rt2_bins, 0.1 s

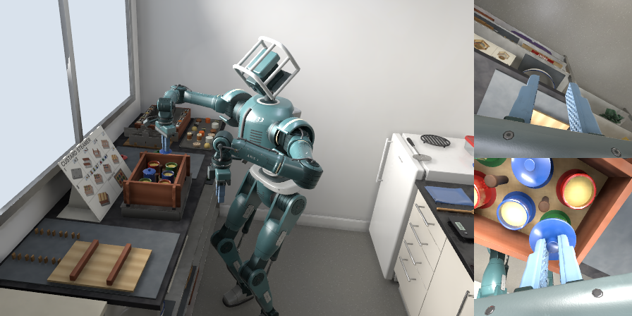R 407 -245 1035, -1 -1 -100, 6 -100 1, 14. L 448 302 1087, 0 0 -100, 37 93 0, 34. Base. Camera 1108 1329 1838, -52 -73 -44, -83 55 6

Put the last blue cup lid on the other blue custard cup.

0 133 143 128 129 129 126 254 128 128 128 128 128 128 175 128 128 128
